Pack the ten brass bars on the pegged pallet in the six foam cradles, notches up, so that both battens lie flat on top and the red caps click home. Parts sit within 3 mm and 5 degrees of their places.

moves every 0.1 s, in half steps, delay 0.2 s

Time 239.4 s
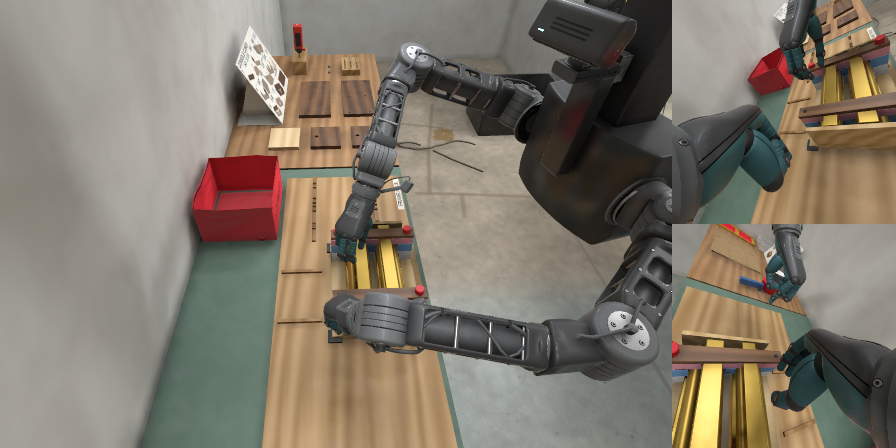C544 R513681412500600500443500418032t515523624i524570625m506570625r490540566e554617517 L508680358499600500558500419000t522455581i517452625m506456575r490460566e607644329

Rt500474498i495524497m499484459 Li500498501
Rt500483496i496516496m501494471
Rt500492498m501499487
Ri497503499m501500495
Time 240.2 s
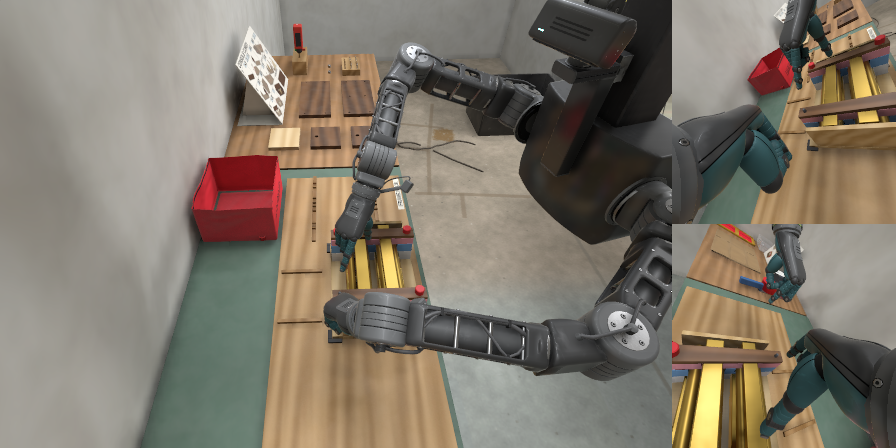C544 R513681412500600500443500418072t515488623i516606624m506544574r490540566e554617517 L508680358499600500558500419000t521456581i518452625m506456575r490460566e607644329

R498464499e500464500 L500464500e501464498
R500472500e500470500 L500470500e501470498
R500486500 L500486500e497486501
Le502500501
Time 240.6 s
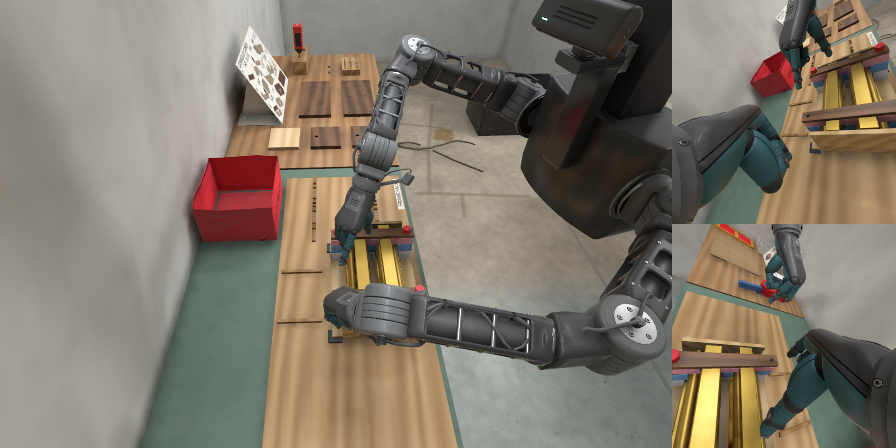C544 R513676411500600500443500418072t515488623i516606624m506544574r490540566e554611517 L508675358499600500558500419000t521456581i518452625m506456575r490460566e607639329

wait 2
R500500500
hold
B501500494
B502499481
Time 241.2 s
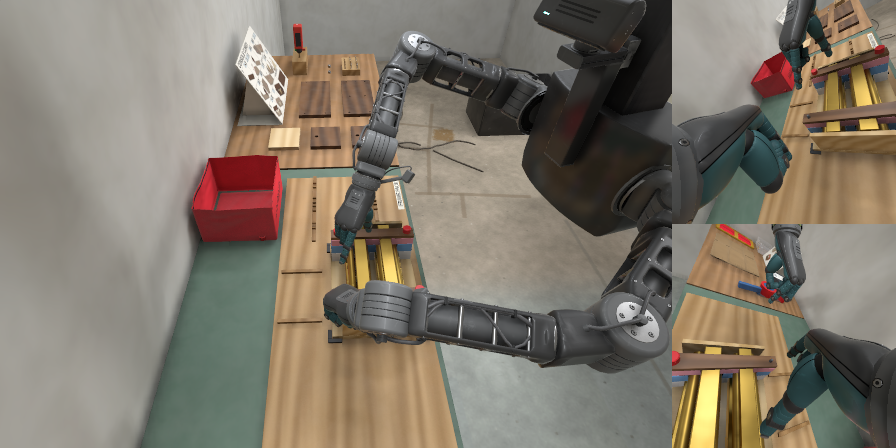C544 R513674411500600500443500418072t515488623i516606624m506544574r490540566e554609516 L508673358499600500558500419000t521456581i518452625m506456575r490460566e607637329

B504499466
B505499453
B507498443
B508499435
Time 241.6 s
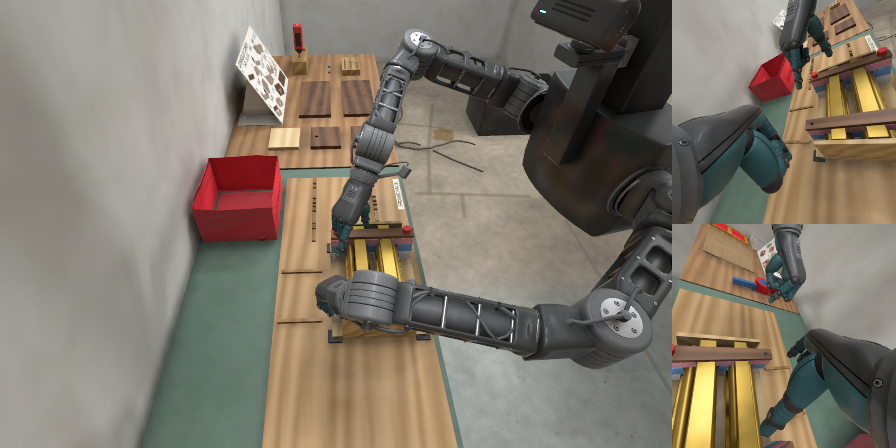C544 R511674419500600500439500421072t515488623i516606624m506544574r490540566e557609522 L502673366500600500554500416000t521456581i518452625m506456575r490460566e600637332

B508499429
B508499427
B509500428
B508501432
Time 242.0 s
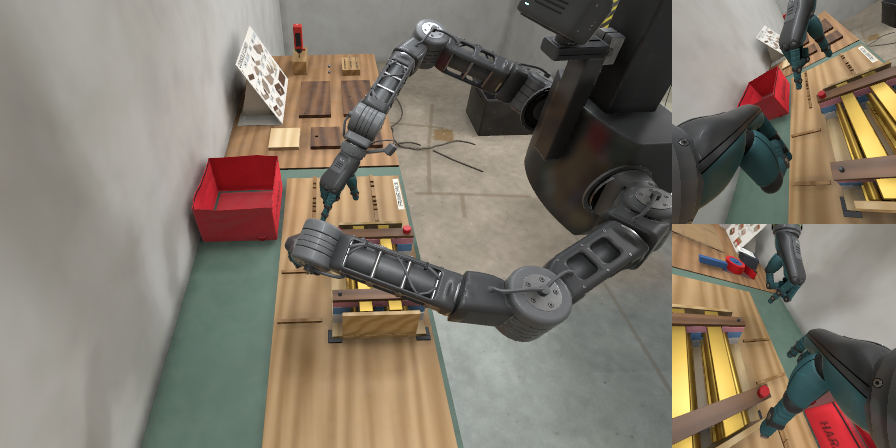C544 R505674443500600500427500432072t515488623i516606624m506544574r490540566e569609540 L488673392500600500539500408000t521456581i518452625m506456575r490460566e575637345

B507501439
B506500449
B504500461
B502501474
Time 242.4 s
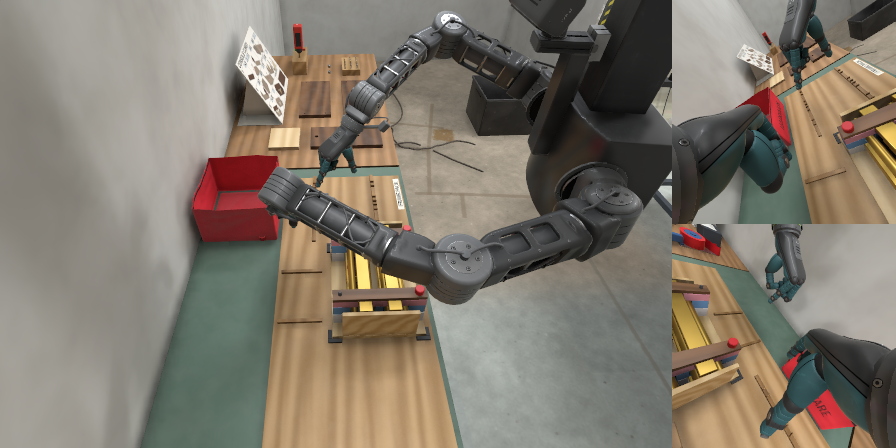C544 R503674478500600500413500450072t515488623i516606624m506544574r490540566e586609555 L475673432500600500517500401000t521456581i518452625m506456575r490460566e552637363

B500500489
hold
hold
hold
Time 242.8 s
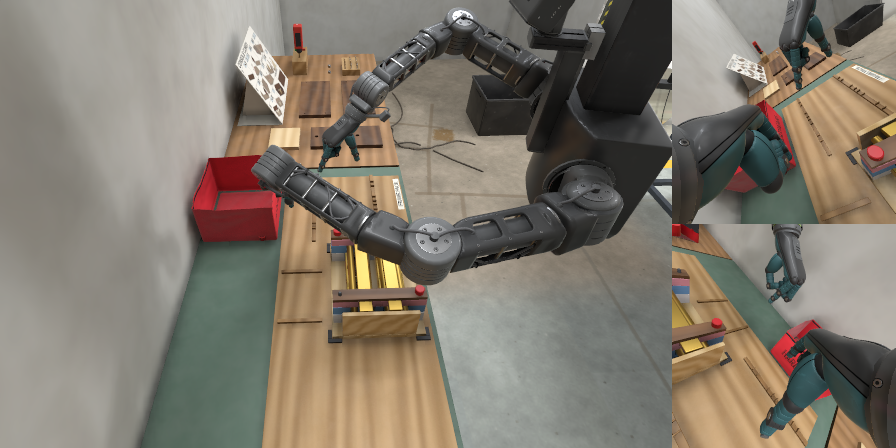C544 R505674490500600500409500458072t515488623i516606624m506544574r490540566e594609560 L473673447500600500508500400000t521456581i518452625m506456575r490460566e544637372

hold
R481504495495506507500t500510502i499484502 L488506504509492504500
R459508491491514514500t500511502i499483502 L476512508519484507500
R443514487487520518500t500514501i500485501 L470516510522478508500
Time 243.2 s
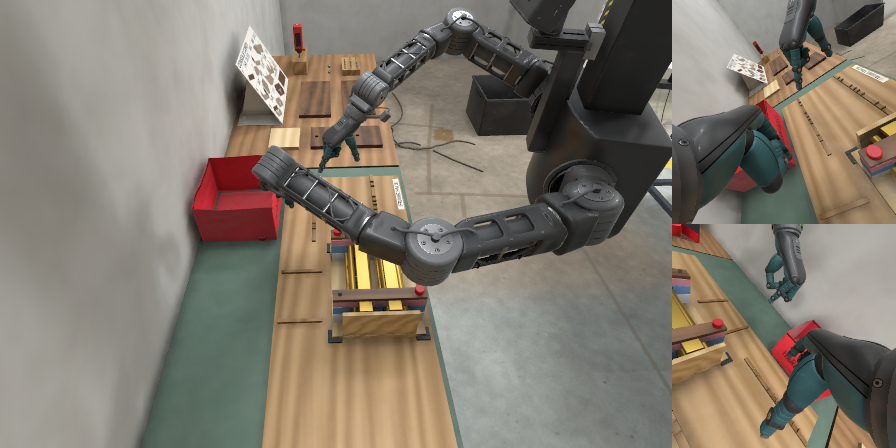C544 R505674490500600500409500458072t515488623i516606624m506544574r490540566e594609560 L473673446500600500509500400000t521456581i518452625m506456575r490460566e544637371

R431514485485522524500t500510500i500490500 L468518511524476511500
R427516483484524526500t500509500i500496500e473518469 L468520511526478512500
R428516481484524526500t500509500i500496500 L466518511526478510500
R429516480484524526500t500503500i500497500 L468520511526476510500
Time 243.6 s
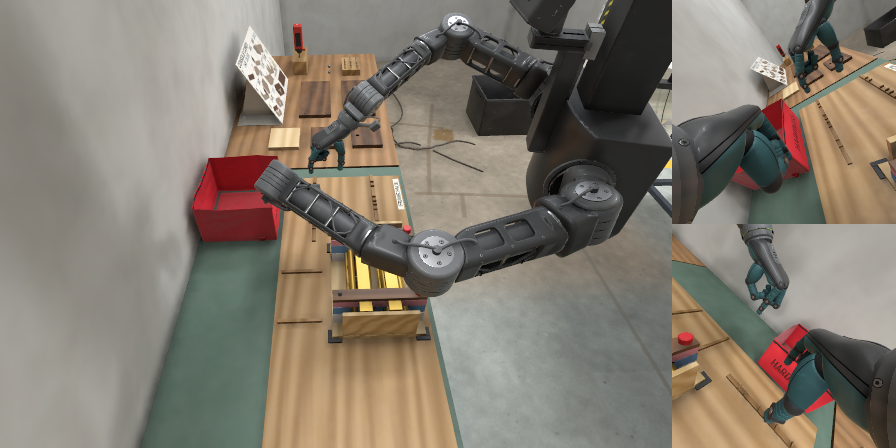C544 R493676487487599492406485471048t515503625i515587626m506544574r490540566e590612556 L467676449493599515522516404000t521456581i518452625m506456575r490460566e546643368

R428518481484524526500t500502500 L468522511526476512500
R427518483484524526500t500502500 L470524512526476512500
R428520481484526526500e473576458 L470524512526476512500
R428522481484526526500e473574447 L472528511526476512500
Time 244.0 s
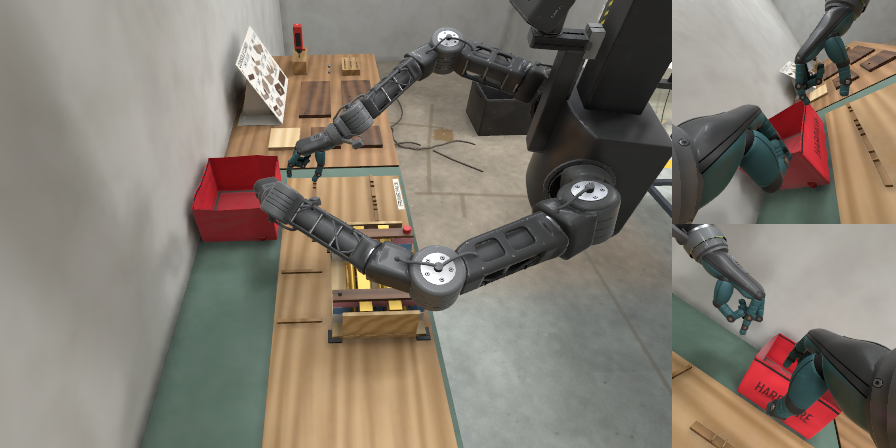C544 R477680484467593485407465491039t515509625i515583626m506544574r490540566e583621549 L459680452481593532536536414000t521456581i518452625m506456575r490460566e548650365

R432524483485522524500t500500499i500497500e478572440 L472530511526478512500e507524498
R451522488490514515500t500505499i500492499m500500498r500500499 L472534511520482510500e508536514
R472518494t500501500i500498500m500499500r501500500 L470544512515486506500e504550534
R487510500i500503500m500500501 L473570515507492503500
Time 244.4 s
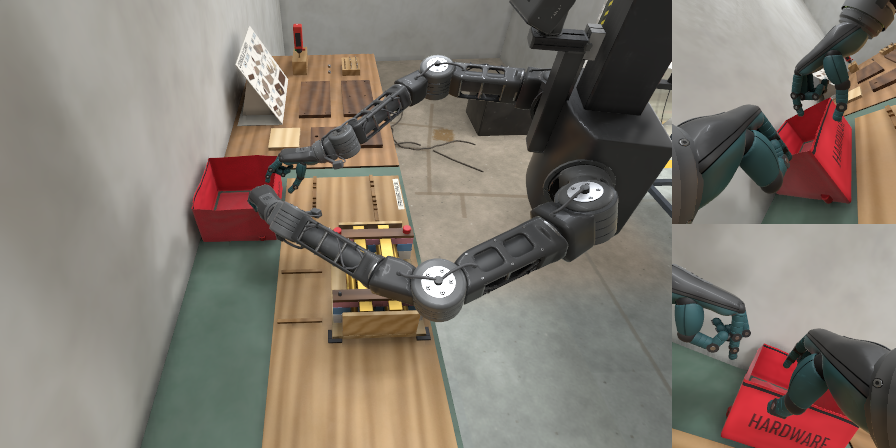C544 R462684480450585483413451509037t515511625i515582626m506544574r490540566e578636538 L453684455470585543545553428000t521456581i518452625m506456575r490460566e550657364

Rm500500501r500500501 L476588512
Rt500499500 L485596505
L495590502
L500564500
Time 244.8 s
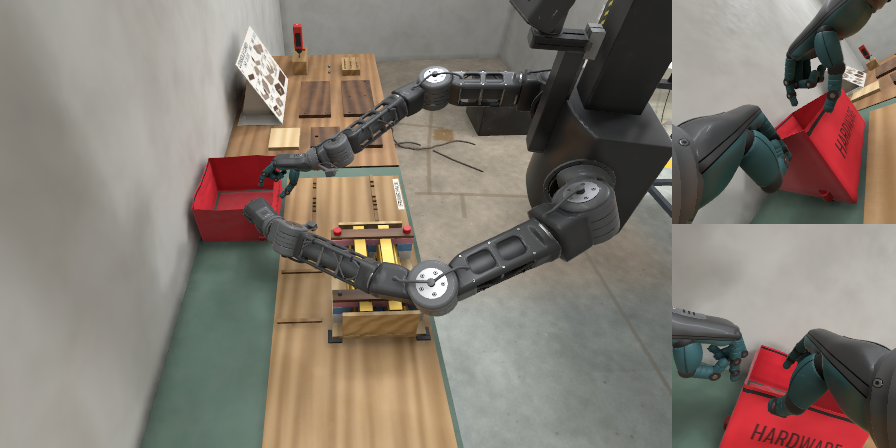C544 R457687479446582483416448514034t515512625i515580626m506543574r491540566e577640534 L447696458463580548549560437000t521456581i518452625m506456575r490460566e551668374

L502536501
R500500500 L500512500
hold
hold
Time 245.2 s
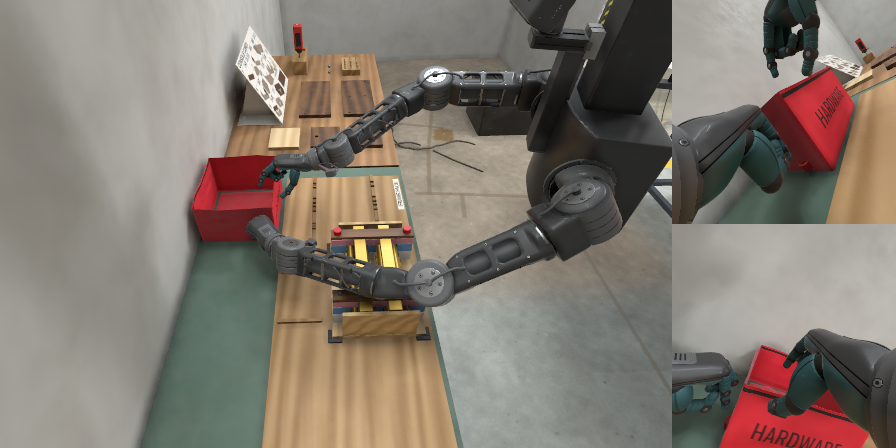C544 R457687479446582483416448514036t515512625i515582626m506544574r490540566e577640534 L446713459463580548549560437000t521456581i518452625m506456575r490460566e553675382

L500500500
hold
Le494488493
Le490480488
Le490478488
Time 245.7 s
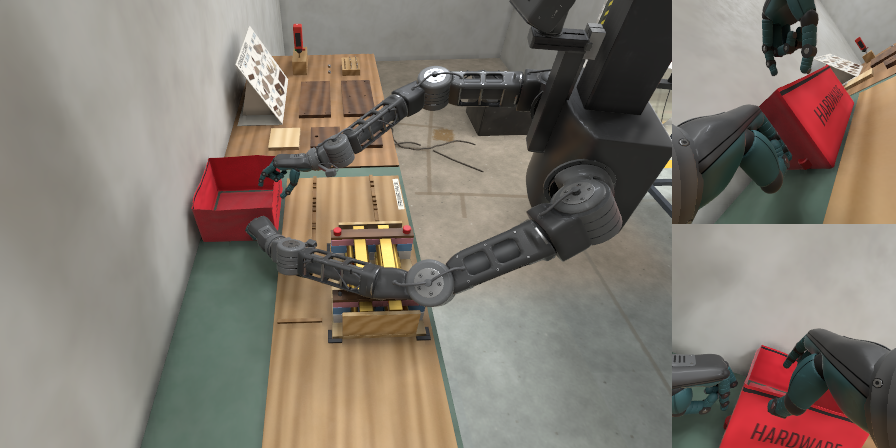C544 R457687479446582483416447514036t515512625i515582626m506544574r490540566e577640534 L446714458463580547549560437000t521456581i518452625m506456575r490460566e554675382

L500498500e490480492
Le492480493
Le492482493
L498500499e493482495
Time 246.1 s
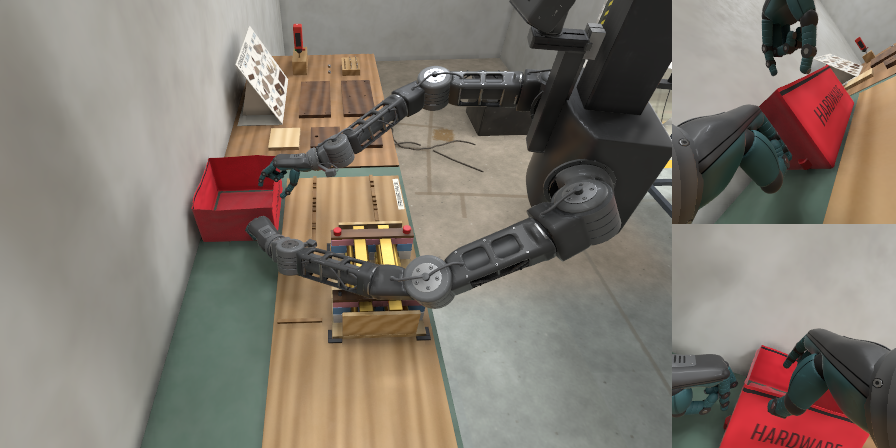C544 R457687479446582483416447514036t515512625i515582626m506544574r490540566e577640534 L446713459463580547549560437000t521456581i518452625m506456575r490460566e552671380

Le494486498
hold
hold
hold
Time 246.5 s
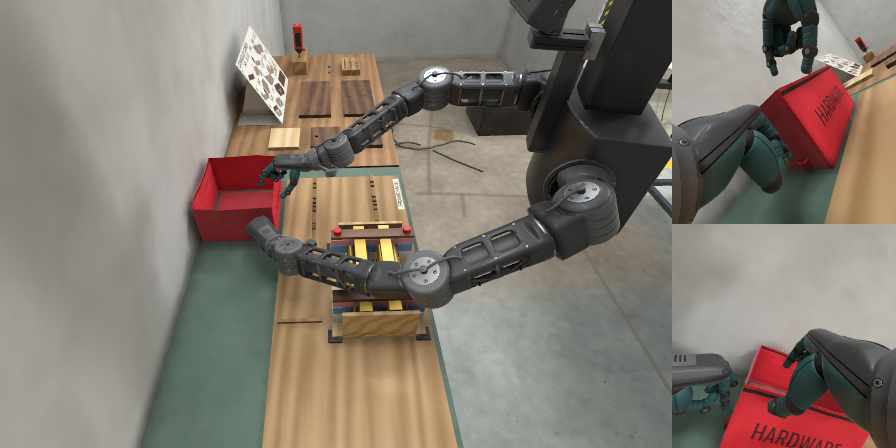C544 R457687479446582483416447514036t515512625i515582626m506544574r490540566e577640534 L445713459463580547549560437000t521456581i518452625m506456575r490460566e550668379

R500512500 L504504508
R500524500 L505510515502500501500
R500532500 L506516517
R500534500 L506520513
